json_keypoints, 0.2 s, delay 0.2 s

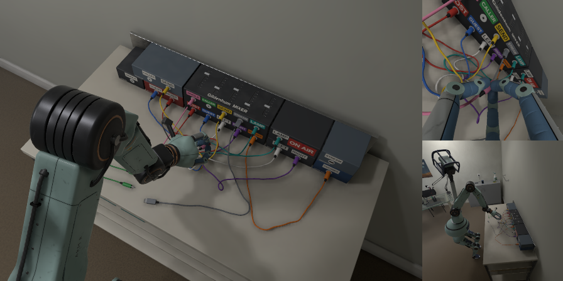R 533 1 131, 77 -22 -60, 5 -91 41, 5, tips 0 -13 146, 4 2 143, -11 7 146. Base. Camera 63 -262 1046, 46 24 -86, 48 -88 2
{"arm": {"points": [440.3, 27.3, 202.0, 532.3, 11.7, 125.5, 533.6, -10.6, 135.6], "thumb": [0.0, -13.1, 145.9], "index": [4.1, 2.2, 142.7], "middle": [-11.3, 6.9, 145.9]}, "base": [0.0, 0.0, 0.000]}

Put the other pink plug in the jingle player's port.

{"arm": {"points": [479.9, 44.9, 191.1, 573.7, 51.6, 115.8, 579.3, 34.1, 123.9], "thumb": [0.0, -7.1, 143.1], "index": [1.7, 1.0, 141.4], "middle": [-4.1, -1.1, 141.9]}, "base": [0.1, 0.0, 0.000]}
